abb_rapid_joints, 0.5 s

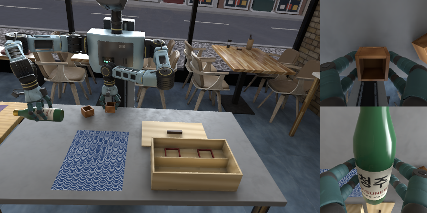R joints 102 64 -104 98 -75 80 32, 486 -284 133, 0 21 -98, -100 0 0, 53, tips 19 -33 130, 19 36 131, -19 35 131, -19 -34 131. L joints 76 13 -96 125 -107 90 24, 245 -24 48, 0 0 -100, 2 -100 0, 47, tips 19 30 130, 19 -33 131, -19 -33 131, -19 31 131. Torso joints 656. Base. Camera 1354 144 704, -86 9 -50, 6 99 8
T_ROB_R: MoveAbsJ [102.2,63.9,-104.1,97.9,-75.1,79.8,32.1], vmax, fine, tool0;
T_ROB_R: g_MoveTo 53.0;
T_ROB_R: Set_thumb [18.8,-33.4,130.3];
T_ROB_R: Set_index [18.6,35.8,131.1];
T_ROB_R: Set_middle [-18.6,35.0,131.0];
T_ROB_R: Set_ring [-18.6,-33.7,130.9];
T_ROB_L: MoveAbsJ [76.0,12.6,-96.2,124.9,-106.7,90.4,24.1], vmax, fine, tool0;
T_ROB_L: g_MoveTo 47.1;
T_ROB_L: Set_thumb [18.6,29.9,130.2];
T_ROB_L: Set_index [18.6,-33.4,131.0];
T_ROB_L: Set_middle [-18.6,-32.8,131.0];
T_ROB_L: Set_ring [-18.6,30.6,131.0];
Set_torso [656.5];
Set_base [0.0,0.0,0.0];

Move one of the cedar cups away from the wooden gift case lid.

T_ROB_R: MoveAbsJ [102.4,64.0,-104.0,98.0,-75.1,80.0,32.1], vmax, fine, tool0;
T_ROB_R: g_MoveTo 38.4;
T_ROB_R: Set_thumb [18.7,-6.2,123.1];
T_ROB_R: Set_index [18.6,-8.7,113.0];
T_ROB_R: Set_middle [-18.6,-8.3,113.0];
T_ROB_R: Set_ring [-18.6,8.9,113.1];
T_ROB_L: MoveAbsJ [74.6,11.7,-98.6,123.7,-109.3,88.7,23.2], vmax, fine, tool0;
T_ROB_L: g_MoveTo 32.3;
T_ROB_L: Set_thumb [18.6,1.9,120.4];
T_ROB_L: Set_index [18.6,10.7,111.9];
T_ROB_L: Set_middle [-18.6,10.5,111.9];
T_ROB_L: Set_ring [-18.6,-10.4,112.2];
Set_base [-0.2,0.1,0.0];
